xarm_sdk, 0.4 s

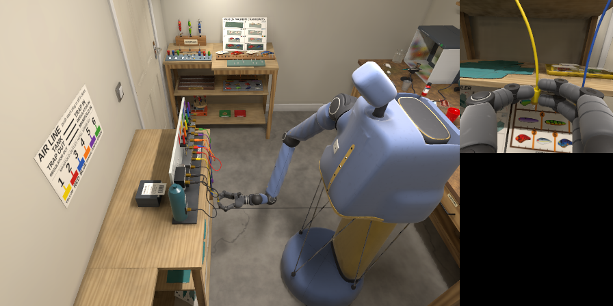R 724 -248 514, 100 7 1, 7 -100 -1, 4, tips 0 -14 158, 15 11 159, -15 13 160. Base. Camera 656 935 2076, -1 -73 -69, -100 1 0
arm.set_servo_cartesian([723.9, -248.4, 514.4, -40.3, -89.1, -135.9])
arm.set_gripper_position(23)
arm.move_thumb(0.0, -14.5, 157.8)
arm.move_index(15.2, 11.3, 159.5)
arm.move_middle(-15.2, 13.1, 160.1)
base.move(0.0, 0.0, 0.0)

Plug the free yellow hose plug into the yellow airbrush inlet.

arm.set_servo_cartesian([684.6, -257.5, 574.9, 102.1, -76.8, -257.8])
arm.set_gripper_position(0)
arm.move_thumb(0.0, 1.6, 147.6)
arm.move_index(15.2, -2.0, 152.0)
arm.move_middle(-15.2, -2.7, 151.3)
base.move(0.0, 0.2, 0.0)
